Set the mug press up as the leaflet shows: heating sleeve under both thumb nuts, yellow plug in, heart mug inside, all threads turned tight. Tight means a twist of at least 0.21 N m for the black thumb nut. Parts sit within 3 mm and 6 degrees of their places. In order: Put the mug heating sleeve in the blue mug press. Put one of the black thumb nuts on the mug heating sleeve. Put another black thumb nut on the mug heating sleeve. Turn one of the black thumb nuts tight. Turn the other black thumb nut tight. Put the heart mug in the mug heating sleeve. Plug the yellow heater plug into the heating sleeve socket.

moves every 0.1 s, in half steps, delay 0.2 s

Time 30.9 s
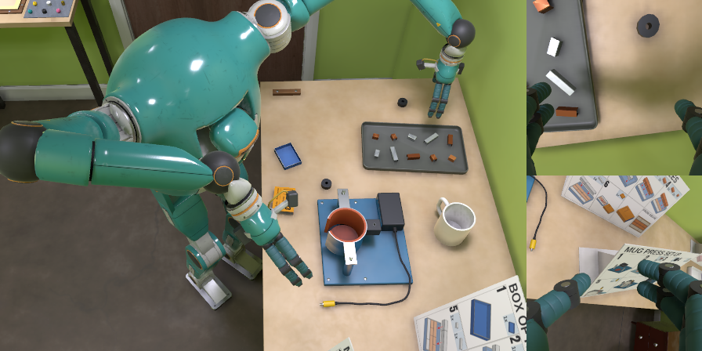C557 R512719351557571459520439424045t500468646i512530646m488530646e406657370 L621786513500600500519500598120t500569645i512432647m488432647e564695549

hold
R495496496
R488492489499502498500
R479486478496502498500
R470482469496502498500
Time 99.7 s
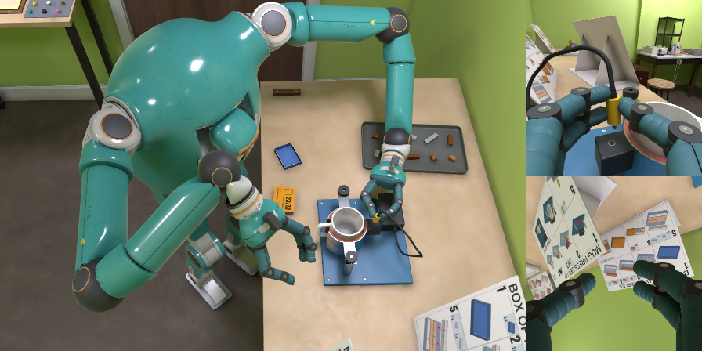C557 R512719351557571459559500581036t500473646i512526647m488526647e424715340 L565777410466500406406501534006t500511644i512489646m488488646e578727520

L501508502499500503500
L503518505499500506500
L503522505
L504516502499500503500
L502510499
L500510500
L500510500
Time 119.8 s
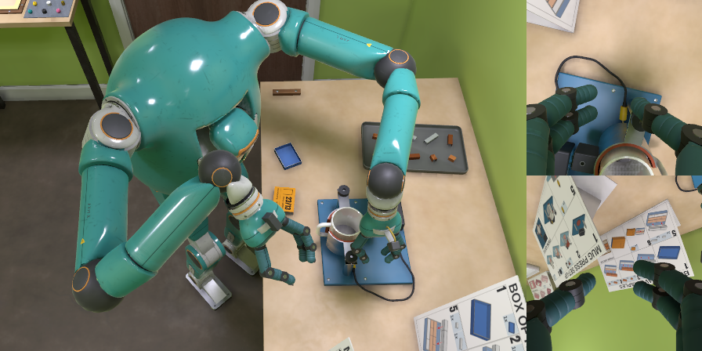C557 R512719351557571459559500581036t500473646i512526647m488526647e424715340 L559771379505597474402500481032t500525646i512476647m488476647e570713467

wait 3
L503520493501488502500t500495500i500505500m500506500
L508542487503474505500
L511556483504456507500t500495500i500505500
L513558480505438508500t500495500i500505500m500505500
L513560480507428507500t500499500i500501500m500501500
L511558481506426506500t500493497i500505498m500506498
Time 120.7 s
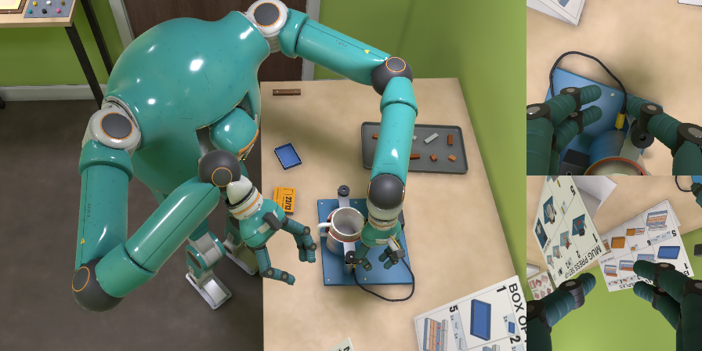C557 R512719351557571459559500581036t500473646i512526647m488526647e424715340 L561780376507597478410497457021t500520646i512481647m488481647e567719461

L511558481505428504500t500498500i500503500m500502500
L511558481502432503500t500495499i500504499m500505499
L510554482501450502500t500490496i500508497m500508497
L509544485500470500500t500501501i500500501m500499501
L506524491500486500500m500497501
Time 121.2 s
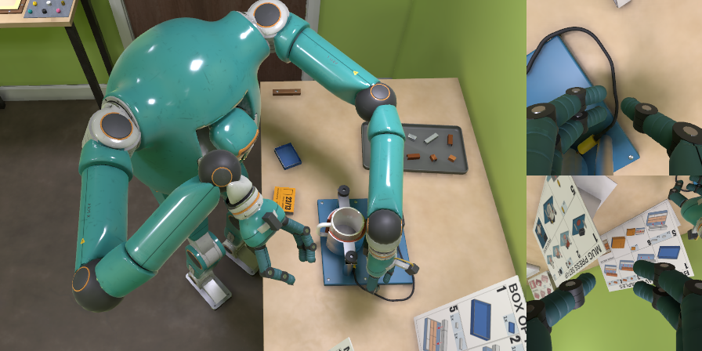C557 R511719351557571459559500581036t500473646i512526647m488526647e424715340 L565796371512599490454496411010t500514644i512486646m488487646e557727450

Li500496502
L500500500
hold
L500502500
L502510499
L504520499
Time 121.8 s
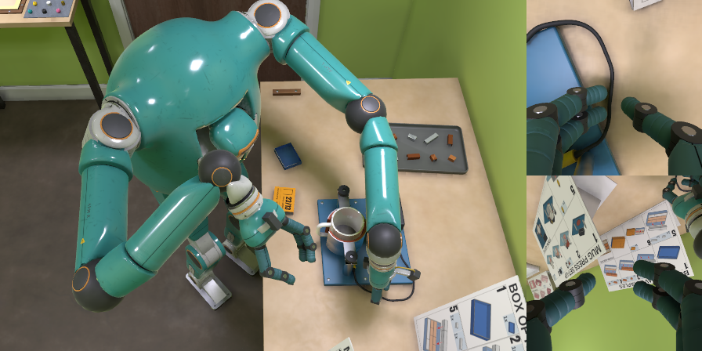C557 R512719351557571459559500581036t500473646i512526647m488526647e424715340 L566800369512599491463496407013t500515646i512485647m488485646e554729448

L504526499
L503526498499498498500
L503524498
L504522499
L503514501
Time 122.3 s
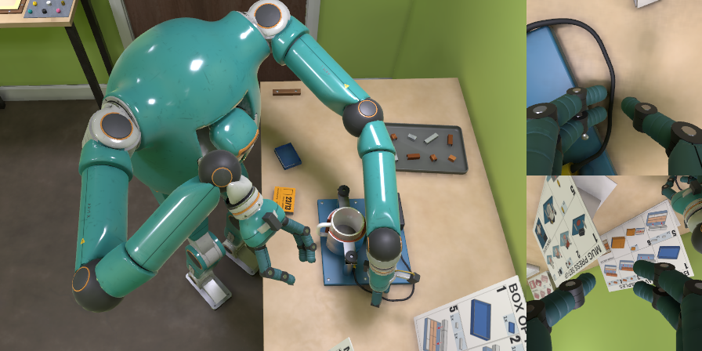C557 R512719351557571459559500581036t500473646i512526647m488526647e424715340 L566806369513599491463496407013t500516646i512485647m488485646e552732447

hold
Lm500498501
hold
Lt500496500i500504500m500502501
Lt500495500i500505500m500504501
Lt500495500i500505500m500504500
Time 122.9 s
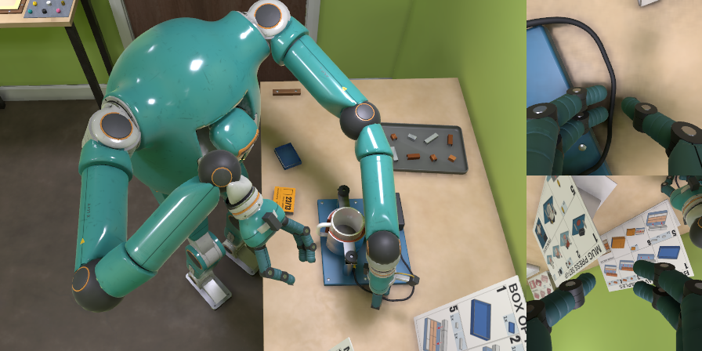C557 R511719351557571459559500581036t500473646i512526647m488526647e424715340 L567808369513599491463496407011t500515646i512485647m488487646e551733446

L499502498500500500500t500495500i500505500m500505500
Lt500495500i500505500m500505500
Lt500495500i500505500m500505500
Lt500494500i500506500m500505500
Lt500493500i500506500m500506500
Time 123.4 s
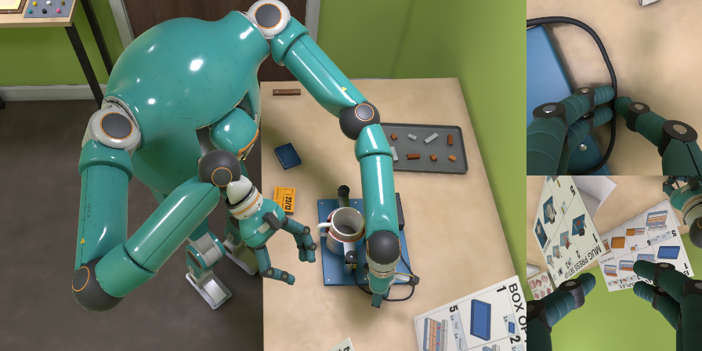C557 R511719351557571459559500581036t500473646i512526647m488526647e424715340 L567808369513599491463496407000t500508646i512493647m488491647e551733446

Lt500497498i500506499m500507499
Lt500494498i500503499m500504499
Lt500488494i500508496m500509496
Lt500481491i500512494m500513494
Lt500478489i500515493m500516493
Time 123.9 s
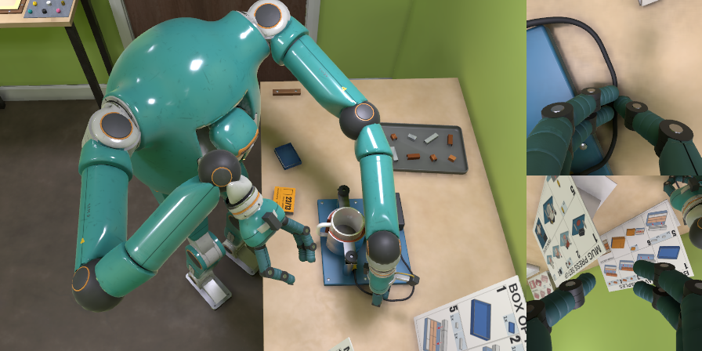C557 R511719351557571459559500581036t500473646i512526647m488526647e424715340 L567808369513599491463497407000t500508647i512496647m488492648e551733446

Li500514493
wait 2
L502502499
L509502499496496498500
L518498498494492494500
L523498499493492493500
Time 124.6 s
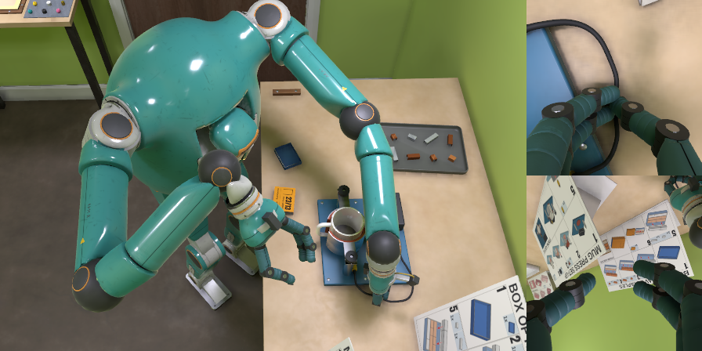C557 R511719351557571459559500581036t500473646i512526647m488526647e424715340 L567808369513599491464496407000t500504646i512497647m488493647e552733447

L526496500490492492500
L533496500489488490500t500484492i500512494m500513494
L539496498487484487500t500489495i500508497m500509496
L542498499487484487500t500490496i500507497m500508497
L539500498487486487500t500490495
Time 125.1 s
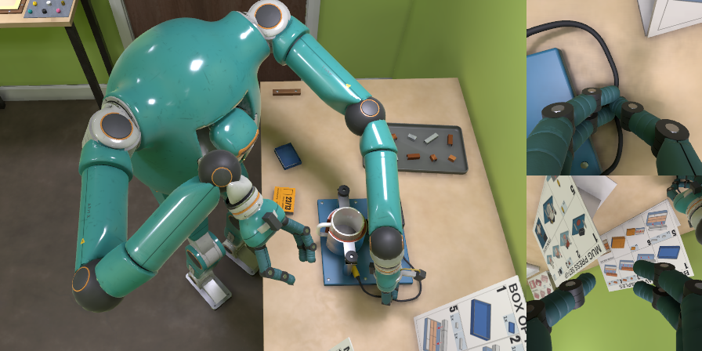C557 R511719351557571459559500581036t500473646i512526647m488526647e424715340 L575807368522596484472491404000t500504646i512497647m488494648e555732450

L535502499488488489500
L526502500490490492500m500509496
L514502500494494494500
hold
hold
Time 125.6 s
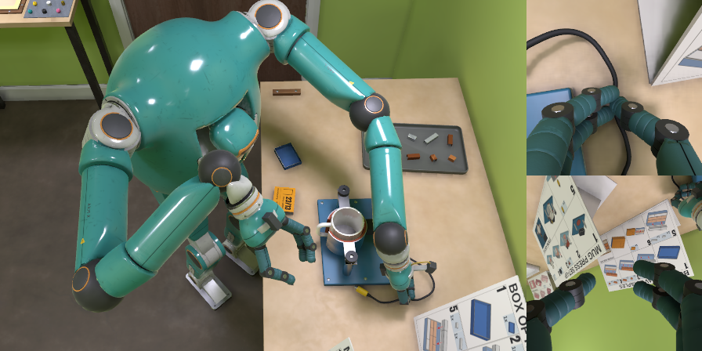C557 R511719351557571459559500581036t500473646i512526647m488526647e424715340 L584807368533592477482483403000t500504646i512497647m488493648e558733453

L492498491498490501500
L483494485496478505500
L475490480497474507500
L473492484497476507500
L467496493501484509500
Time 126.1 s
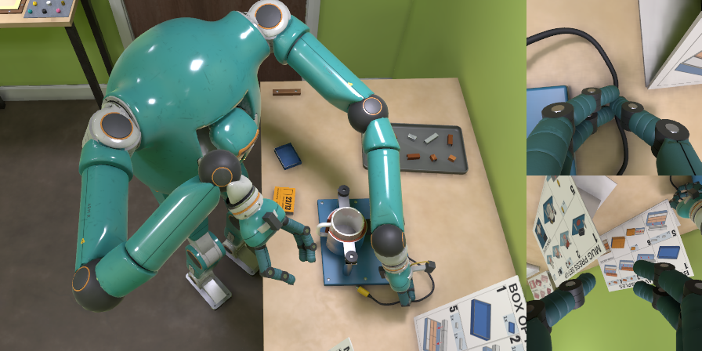C557 R512719351557571459559500581036t500473646i512526647m488526647e424715340 L582806366534592479493480402000t500504646i512497647m488493648e554733449

L465500501506490513500
L463502505507494514500
L464504507507496514500
L467506507506498513500
L471508510506500513500
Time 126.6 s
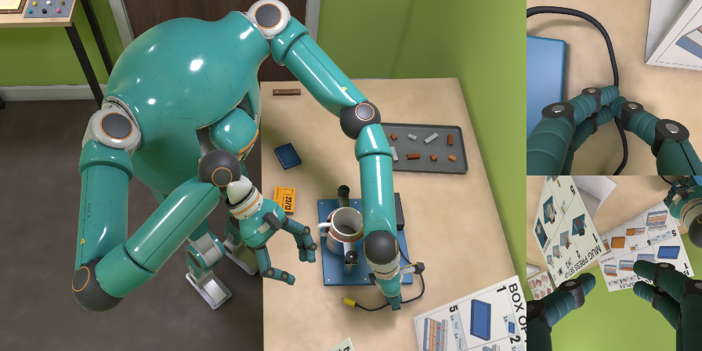C557 R512719351557571459559500581036t500473646i512526647m488526647e424715340 L573806365526595486507484402000t500504646i512497647m488493648e551733446

L473508510505500511500
L475508509505500511500
L484506505
L494502502
hold
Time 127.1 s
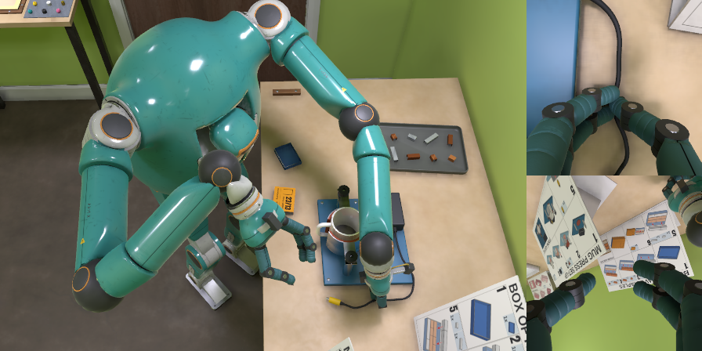C557 R512719351557571459559500581036t500473646i512526647m488526647e424715340 L565808368516598491509489401000t500504646i512497647m488493648e551734446

hold
L500500500t500493496i500505497m500506496
Lt500505499i500494499m500496498
Lt500518500i500481500m500485499
Lt500518500i500483500m500482500
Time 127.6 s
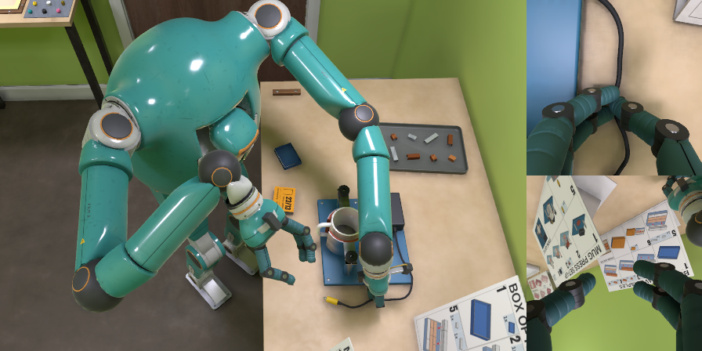C557 R511719351557571459559500581036t500473646i512526647m488526647e424715340 L564808368516598491508489401000t500504646i512497647m488493648e551734446

Lt500518500i500482500m500485500
hold
Lm500493500
hold
Lm500493501
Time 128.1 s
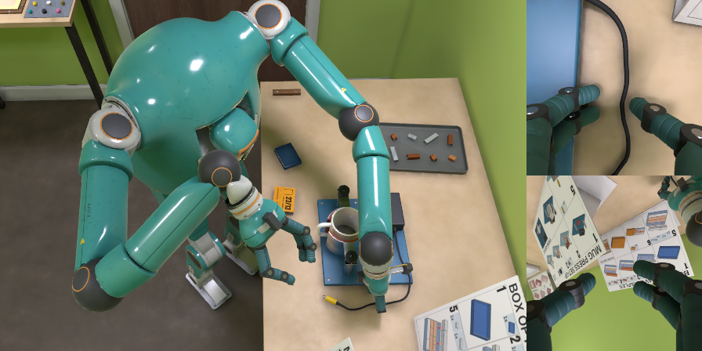C557 R511719351557571459559500581036t500473646i512526647m488526647e424715340 L565808368516598491509489401032t500526645i512476646m488478646e551734446

Lm500493501
Lm500493501
L499500503i500498500m500492501
Li500498501
L501498502m500492502
L501490502i500500501
L501474502
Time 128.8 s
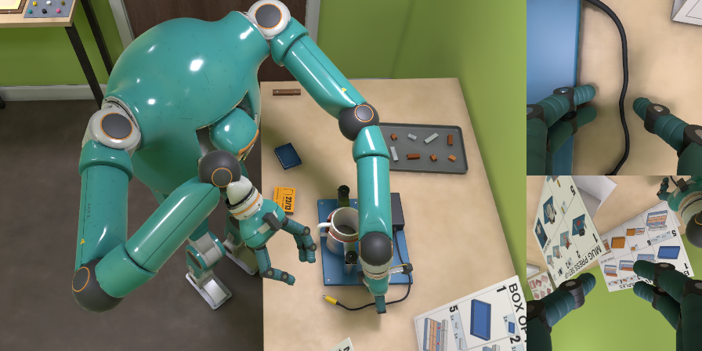C557 R511719351557571459559500581036t500473646i512526647m488526647e424715340 L564807367516598491509489401036t500527645i512473647m488474646e551733446

L501452502500502500500i500501500
L497432499501506502500m500502499
L486422500505516504500m500505499
L467422497509528506500i500500499
L453440497509530506500
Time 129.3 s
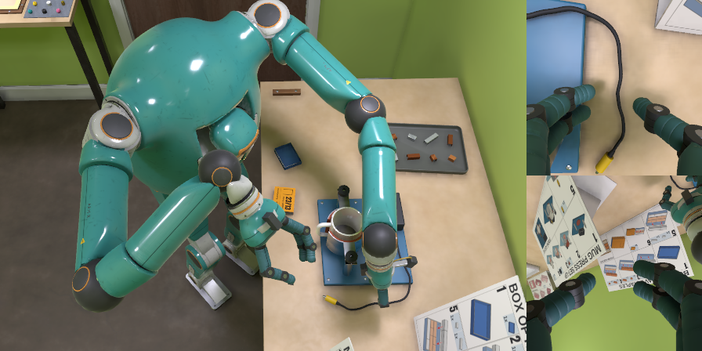C557 R512719351557571459559500581036t500473646i512526647m488526647e424715340 L563793368514599491503491400037t500527645i512474647m488471647e554726447

L444472498509526506500
L440496499506520506500
L438500497506518506500
L442500499505518504500
L441502498503520505500
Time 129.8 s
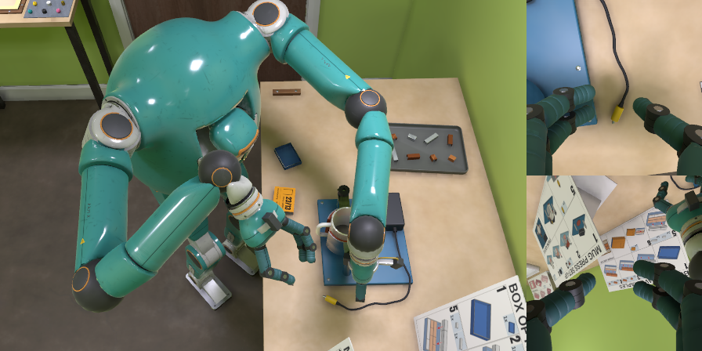C557 R512719351557571459559500581036t500473646i512526647m488526647e424715340 L548785367508600495481497402036t500527645i512474646m488473647e552722444

L448516498504522507500
L463534498504522507500
L478550500504520507500
L490556499503518505500
L496558501503516505500
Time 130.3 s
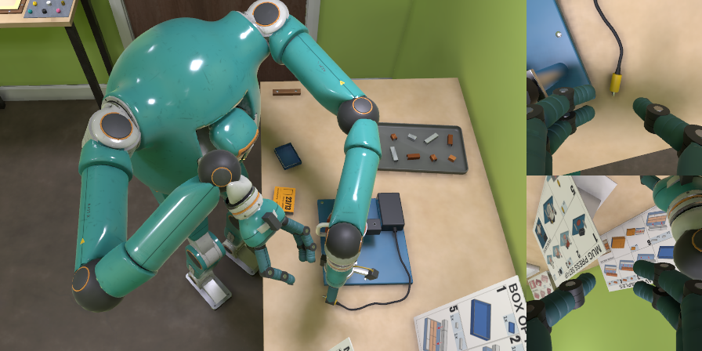C557 R511719351557571459559500581036t500473646i512526647m488526647e424715340 L537792367502600498462499407036t500527645i512474646m488473647e548726442

L497554499502512503500
L497538499
L497518499
hold
L501500502
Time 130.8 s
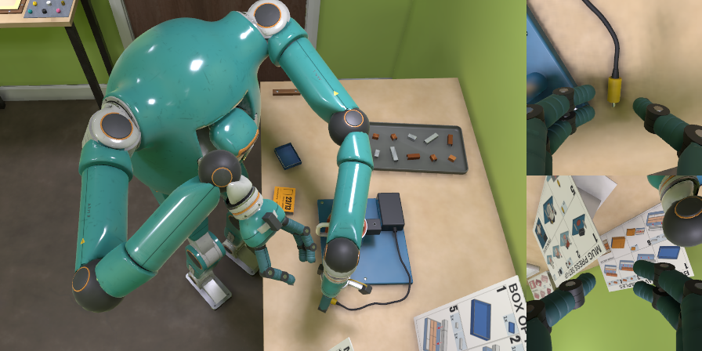C557 R511719351557571459559500581036t500473646i512526647m488526647e424715340 L536803367500600500454500411036t500527645i512474646m488473647e544732440

hold
L506506498500502500500t500499500m500501500
L512516492500504500500t500492498i500506499m500507498
L513526491500504500500t500497500i500503500m500504500
L508530495t500493498i500505499m500506499
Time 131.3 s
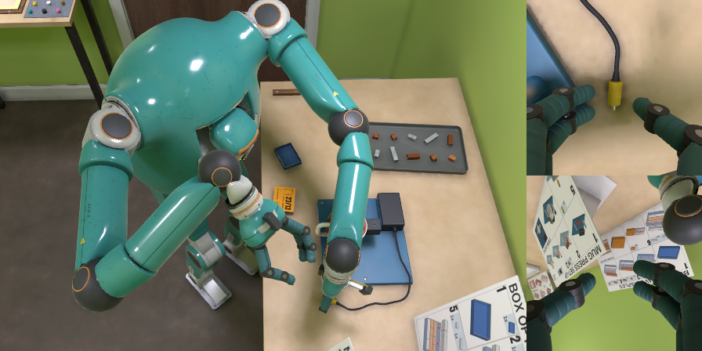C557 R512719351557571459559500581036t500473646i512526647m488526647e424715340 L537805367500600500453500412033t500525645i512475646m488475646e543732440

L503524498t500484495i500512497m500512497
Lt500498500i500502500m500502500
Lt500506502i500498501m500497501
Lt500511503m500493502
Lt500506502i500496502
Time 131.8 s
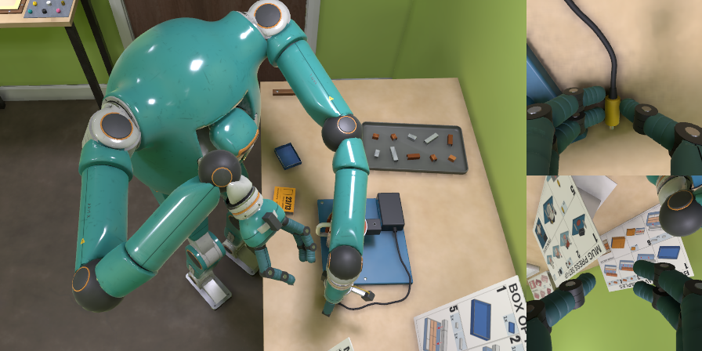C557 R511719351557571459559500581036t500473646i512526647m488526647e424715340 L538809366500600500452500412019t500518644i512482645m488482645e541735439

Lt500504501i500498501
L498502501m500497501
Lt500502501m500499500
L497504502
hold
L498504501i500499500m500501500
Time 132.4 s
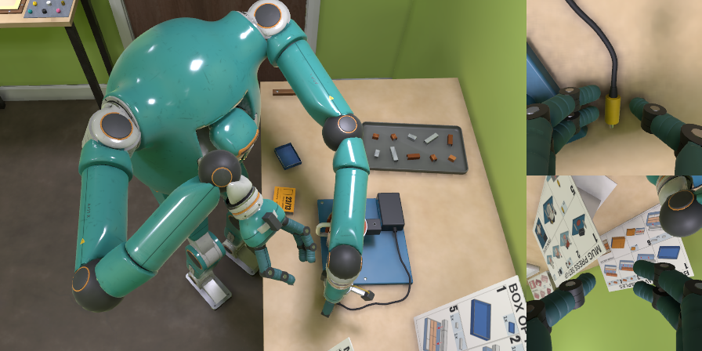C557 R512719351557571459559500581036t500473646i512526647m488526647e424715340 L538809366500600500452500412028t500524645i512479646m488477647e541735439

Li500498500
hold
Lt500495500i500504500m500505500
hold
Lt500495500m500505500
Lt500495500i500505500m500505500
Lt500495500i500505500m500505500
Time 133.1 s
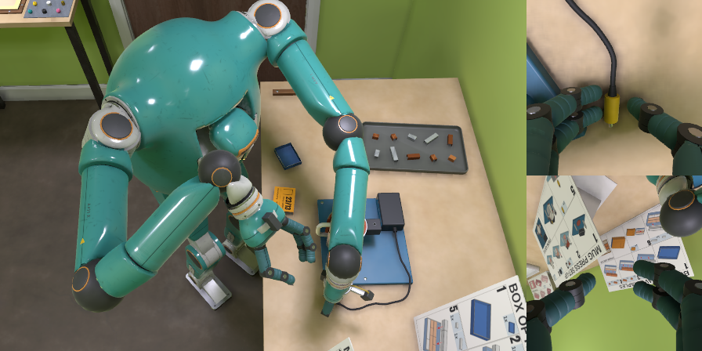C557 R511719351557571459559500581036t500473646i512526647m488526647e424715340 L538809366500600499452499412021t500520646i512481646m488482646e541735439

Lt500494500i500505500m500505500
Lt500494500i500505500m500505500
Lt500494500i500505500m500505500
Lt500499500i500505500m500500499
Lt500488495i500508497m500509497
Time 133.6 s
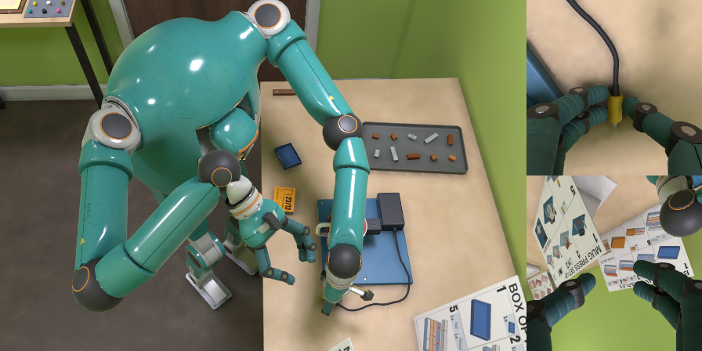C557 R511719351557571459559500581036t500473646i512526647m488526647e424715340 L538809366500600499452499412011t500516646i512487647m488487647e541734439

Lt500477488i500516492m500517492
Lt500469481i500522488m500524488
L501498502m500522489
L501484502t500471483m500523489
L501460502500504500500t500474486i500519491m500521490
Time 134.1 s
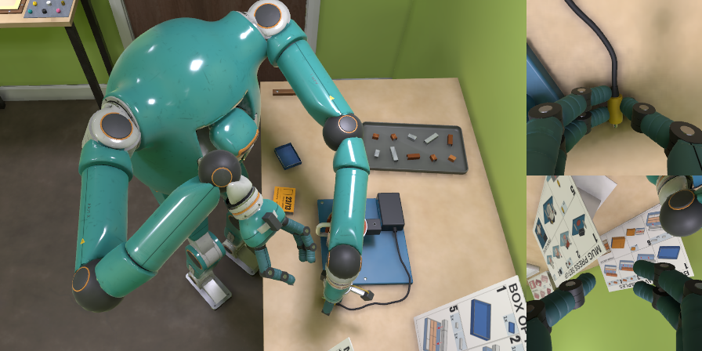C557 R512719351557571459559500581036t500473646i512526647m488526647e424715340 L538809366500600500452500412006t500513645i512490646m488489646e541735439

L501434502500512500500t500480490i500515493m500516493
L502410503500522500500
L504392507500532500500
L507386510500538500500i500515493
L509390513497540499500t500478489i500516492m500517492
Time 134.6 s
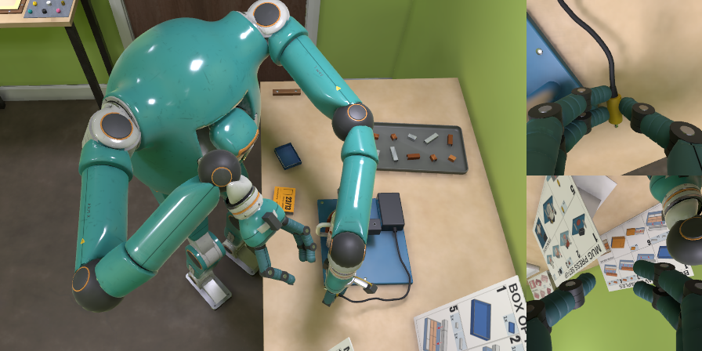C557 R511719351557571459559500581036t500473646i512526647m488526647e424715340 L538789367500600499439499421006t500513644i512489646m488489646e548724441

L513418520488540496500t500479490i500515493e548466540
L519458533473540491500t500480490m500516493
L528490546461540492500t500476487i500518491m500519491
L534498556453536495500t500473485i500520490m500522490
L537498564451532498500t500472484i500521489m500523489
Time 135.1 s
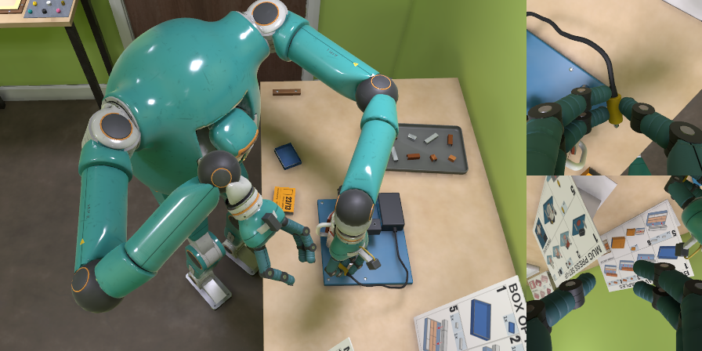C557 R511719351557571459559500581036t500473646i512526647m488526647e424715340 L543772374503598480414493450006t500513645i512489646m488489646e564717457

L540496569446526502500
L544496574443520504500
L548496581441516505500
L549496583443512504500
L548496581447508499500
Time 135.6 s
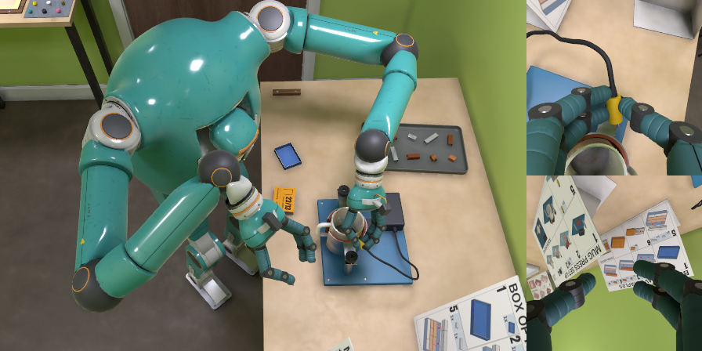C557 R512719351557571459559500581036t500473646i512526647m488526647e424715340 L554770392494576435406474479006t500512644i512489646m488489646e579725501

L539496563458506499500
L520498530478504500500
L506500506t500474485i500520490m500521489
Lt500479490i500516493m500517493
Lt500480490i500515493m500516493
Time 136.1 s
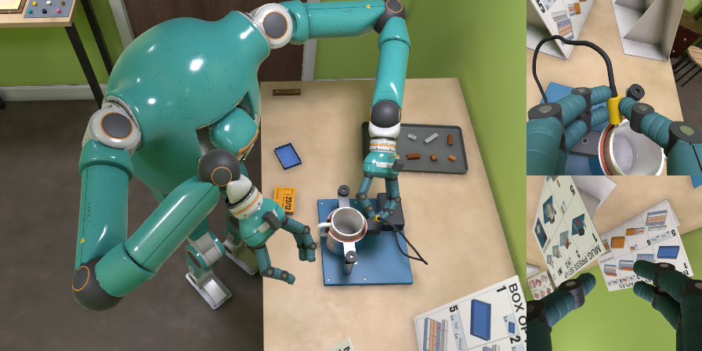C557 R511719351557571459559500581036t500473646i512526647m488526647e424715340 L562768404491553416405470492006t500512644i512489646m488489646e576726527

hold
hold
L502500496499500498500
L509502492495500496500e501500497
L517504489488500493500e501500497
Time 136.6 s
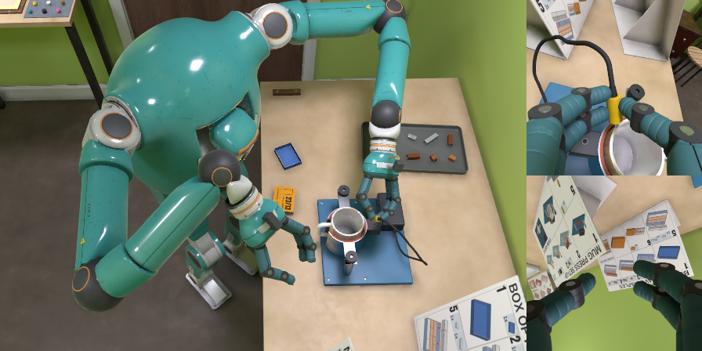C557 R511719351557571459559500581036t500473646i512526647m488526647e424715340 L562769404491553416405470492006t500512645i512489646m488489647e576726527

L523504485482502490500e501502497
L526508485479504490500e501506497
L526508488475508488500e499506498
L521512496472510487500e498508501
L517514503470512486500e498512504
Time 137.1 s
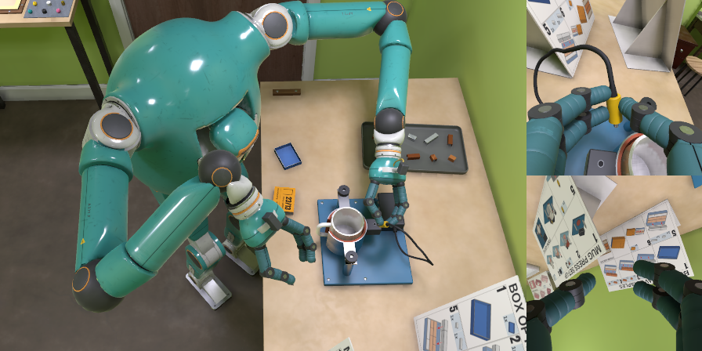C557 R512719351557571459559500581036t500473646i512526647m488526647e424715340 L568770400492539408402478499006t500512645i512489646m488489647e577727526

L508520512470516486500e496520505
L500518519469518489500e494522506
L492518524472520490500
L487520528476518492500
L484518527477516494500
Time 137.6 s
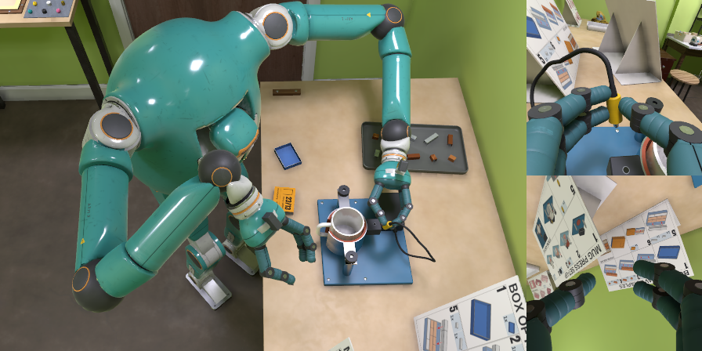C557 R512719351557571459559500581036t500473646i512526647m488526647e424715340 L569774404480515403402491519006t500512645i512489646m488489647e576731527

L484518527481514496500
L488514522486512497500
L491508515492510498500
L495504508
hold
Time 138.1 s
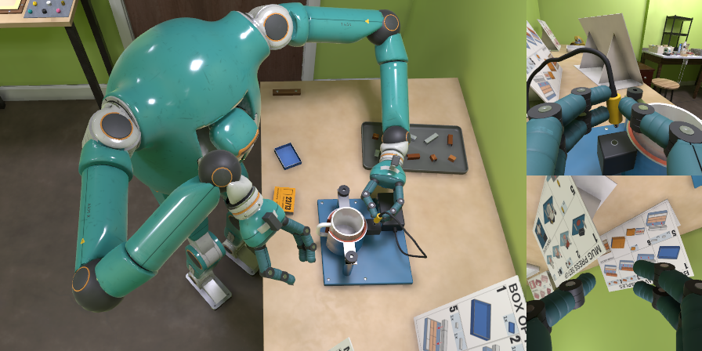C557 R512719351557571459559500581036t500473646i512526647m488526647e424715340 L565777410469501405405499531006t500512645i512489646m488489647e574736527

L500500500
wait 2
L501506502495500492500
L501512502490502485500
L501516502490502480500
L501514502491500482500
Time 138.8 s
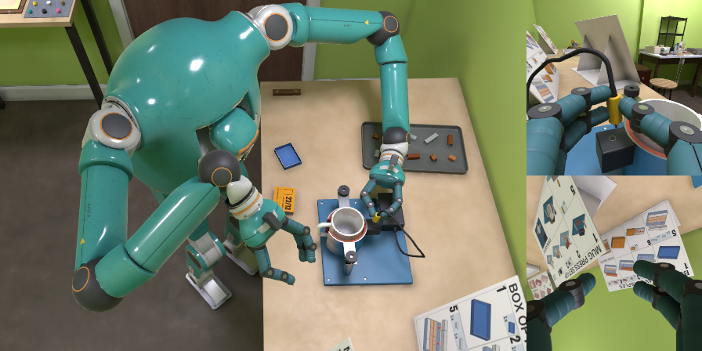C557 R511719351557571459559500581036t500473646i512526647m488526647e424715340 L565779411467499405406505532006t500512645i512489646m488489647e574737527

L501510502493500490500
L501504502498500497500
hold
hold
L500502500
L500504500
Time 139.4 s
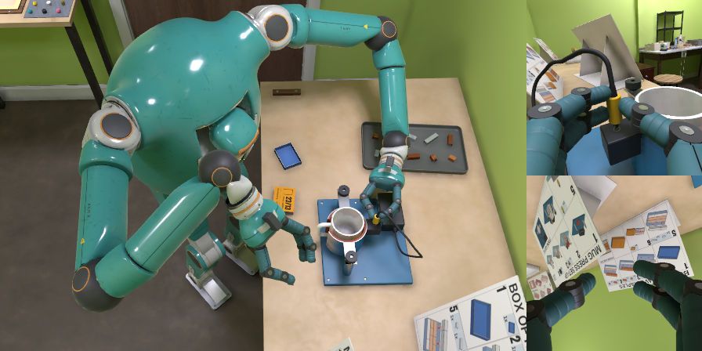C557 R512719351557571459559500581036t500473646i512526647m488526647e424715340 L566781411467498406406515532006t500512645i512489646m488489647e573740527

L500508500
L500508500
L500508500t500479489i500516492m500517492
L500508500
L500508500t500476487i500519491m500520490
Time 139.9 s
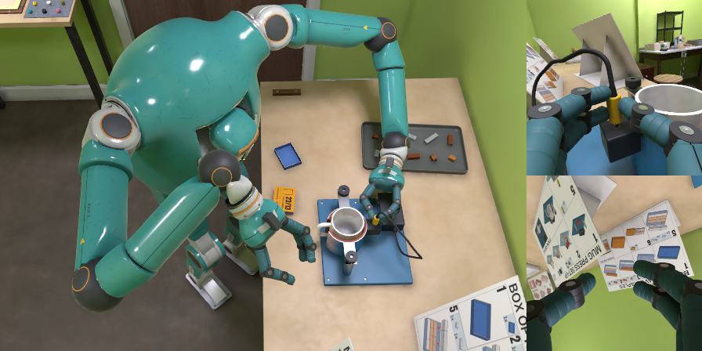C557 R511719351557571459559500581036t500473646i512526647m488526647e424715340 L566782411467497406406515532006t500512645i512489646m488489646e573741526

Lt500474485i500521490m500522489
Lt500472484i500522489m500523488
hold
L500506500t500473484
L500510500
L500512500
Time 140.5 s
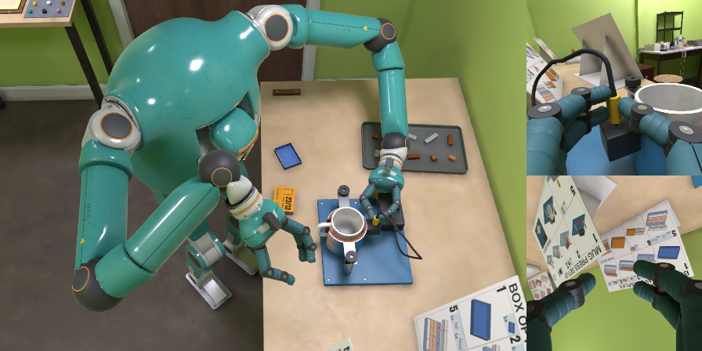C557 R511719351557571459559500581036t500473646i512526647m488526647e424715340 L566782411467497406406515532005t500512644i512489646m488489646e573741526

L500516500
L500518500
hold
hold
hold
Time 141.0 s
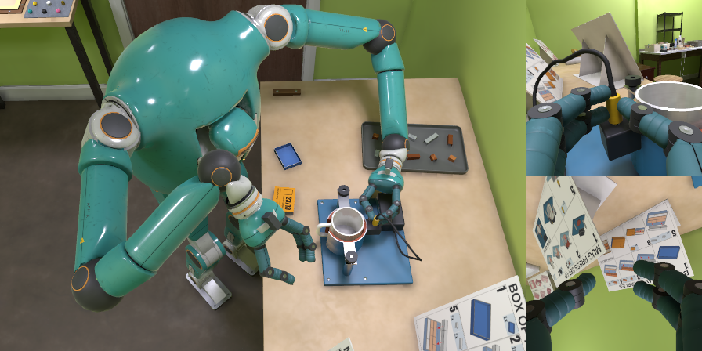C557 R511719351557571459559500581036t500473646i512526647m488526647e424715340 L566783411467496406407515532005t500511644i512489646m488489646e573742526

L501518502
L501522502
hold
hold
L500514500
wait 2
